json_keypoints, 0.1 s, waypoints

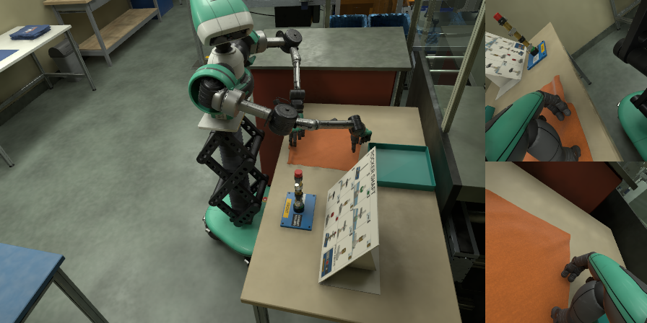R 589 15 865, 0 -1 -100, 33 94 0, 51, tips 15 14 124, 24 79 125, 6 80 125, -10 40 66, -21 39 59. L 293 25 865, 0 0 -100, -9 100 0, 50, tips 14 -14 124, 24 -79 125, 6 -79 125, -10 -40 66, -22 -39 59. Base. Camera 501 -1286 1922, -26 70 -66, 96 25 -12
{"right": {"points": [589.1, 15.5, 985.3, 577.9, -18.4, 865.4, 601.1, 48.1, 865.1], "thumb": [15.1, 14.0, 124.3], "index": [23.9, 79.5, 125.3], "middle": [6.1, 79.6, 125.1], "ring": [-10.1, 40.1, 65.8], "little": [-21.2, 38.8, 59.3]}, "left": {"points": [292.7, 25.1, 985.0, 289.4, 59.7, 864.9, 295.9, -10.3, 865.2], "thumb": [14.2, -14.1, 124.3], "index": [23.9, -79.3, 125.1], "middle": [6.0, -79.4, 125.2], "ring": [-9.9, -40.4, 66.0], "little": [-21.6, -39.1, 59.5]}, "base": [0.0, 0.0, 0.000]}

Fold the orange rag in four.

{"right": {"points": [588.5, 14.7, 980.7, 577.3, -18.2, 861.0, 599.0, 45.6, 860.4], "thumb": [15.1, 17.0, 124.3], "index": [23.9, 76.5, 125.3], "middle": [6.1, 78.1, 125.6], "ring": [-10.1, 40.1, 65.7], "little": [-20.9, 38.8, 59.3]}, "left": {"points": [292.1, 25.7, 982.2, 288.4, 58.5, 862.2, 294.7, -7.3, 862.2], "thumb": [15.2, -18.1, 124.3], "index": [24.0, -76.9, 125.1], "middle": [6.5, -76.9, 125.2], "ring": [-9.9, -40.5, 66.1], "little": [-21.4, -39.1, 59.5]}, "base": [0.1, 0.3, -0.001]}
